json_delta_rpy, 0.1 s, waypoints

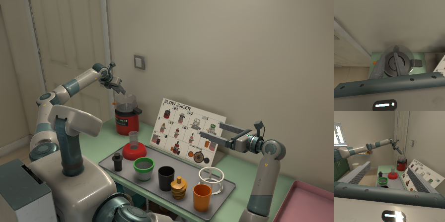R 616 -133 406, -3 100 -7, 99 2 -14, 128. L 781 680 275, 65 16 -74, 28 -96 4, 30. Camera -309 -742 1057, 65 61 -46, 69 -73 1

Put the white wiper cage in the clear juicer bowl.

{"right": {"position": {"x": -0.2, "y": 0.2, "z": 0.0}, "rotation": {"roll": 0.0, "pitch": -0.1, "yaw": 0.0}}, "left": {"position": {"x": -9.1, "y": -90.8, "z": 2.4}, "rotation": {"roll": 0.5, "pitch": -0.7, "yaw": -6.0}}}
